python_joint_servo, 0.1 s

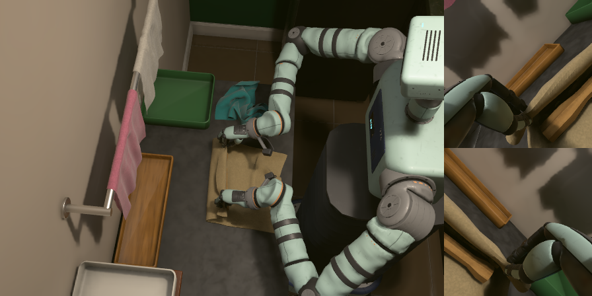R joints 53 39 -76 112 29 -95 121, 479 -75 67, 33 2 -94, 94 1 33, 1, tips 11 27 105, 16 40 105, 4 41 106. L joints 36 42 -59 118 22 -92 105, 467 125 68, 33 -1 -94, -94 -1 -33, 1, tips 13 -28 104, 19 -42 105, 4 -42 106. Torso joints 332. Base. Camera 439 671 1471, 3 -46 -89, -100 -9 2
right.servo_j([0.927, 0.680, -1.331, 1.951, 0.498, -1.651, 2.109])
right.gripper.move(0.001)
right.move_thumb(0.011, 0.027, 0.105)
right.move_index(0.016, 0.040, 0.105)
right.move_middle(0.004, 0.041, 0.106)
left.servo_j([0.622, 0.729, -1.031, 2.052, 0.387, -1.605, 1.833])
left.gripper.move(0.001)
left.move_thumb(0.013, -0.028, 0.104)
left.move_index(0.019, -0.042, 0.105)
left.move_middle(0.004, -0.042, 0.106)
torso.move(0.332)
base.move(0.000, 0.000, 0.000)

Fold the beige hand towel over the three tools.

right.servo_j([0.896, 0.673, -1.349, 1.953, 0.428, -1.657, 2.134])
right.gripper.move(0.000)
right.move_thumb(0.015, 0.046, 0.098)
right.move_index(0.016, 0.029, 0.100)
right.move_middle(0.004, 0.035, 0.102)
left.servo_j([0.589, 0.735, -1.058, 2.060, 0.293, -1.570, 1.855])
left.gripper.move(0.000)
left.move_thumb(0.014, -0.046, 0.098)
left.move_index(0.017, -0.031, 0.101)
left.move_middle(0.004, -0.035, 0.102)
